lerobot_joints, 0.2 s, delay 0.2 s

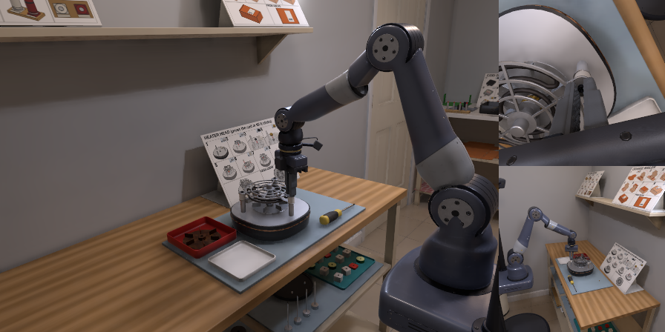R joints -1 33 85 0 62 110, 517 7 152, 1 -1 -100, -94 33 -1, 8. Torso joints 539. Base. Camera -108 803 571, 67 -67 -31, -72 -70 -5
{"j1.pos": -1.1, "j2.pos": 32.5, "j3.pos": 84.9, "j4.pos": -0.4, "j5.pos": 62.0, "j6.pos": 110.4, "grip.pos": 7, "t1.pos": 539.1, "forward.pos": 0.0, "left.pos": 0.0, "turn_left.pos": 0.0}

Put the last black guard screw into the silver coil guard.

{"j1.pos": -0.9, "j2.pos": 32.6, "j3.pos": 85.0, "j4.pos": 0.0, "j5.pos": 61.7, "j6.pos": 163.8, "grip.pos": 0, "t1.pos": 538.9, "forward.pos": 0.1, "left.pos": 0.1, "turn_left.pos": 0.0}
